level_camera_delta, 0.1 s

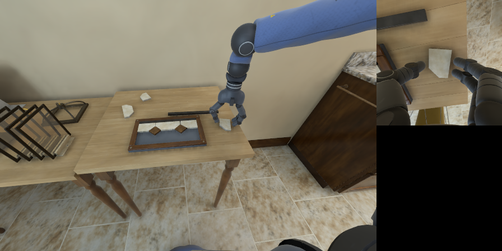R 184 456 525, 0 100 -1, 99 0 -15, 62, tips 0 -43 172, 15 41 172, -15 41 173. Base. Head -6 43. Camera 484, 0 68 73, 100 0 0

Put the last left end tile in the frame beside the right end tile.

R502513501500500500495t500504493i500497493m500497493 B500500500
